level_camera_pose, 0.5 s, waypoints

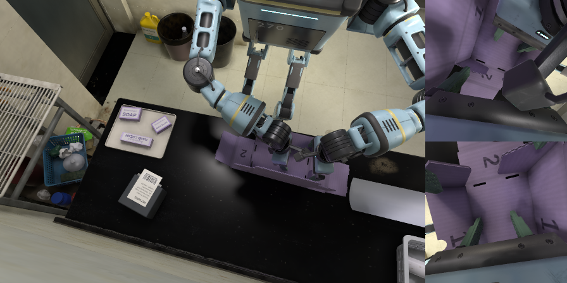R 228 924 299, 33 94 -10, -28 0 -96, 60. L 299 854 267, 0 100 10, 8 -10 99, 110. Base. Camera 941, -5 92 38, 100 5 0
R557731325533594490472500404060 L575713317500600510508490599110 B500500500

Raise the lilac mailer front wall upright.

R557734325533594491472501404061 L574717322503599514528486595109
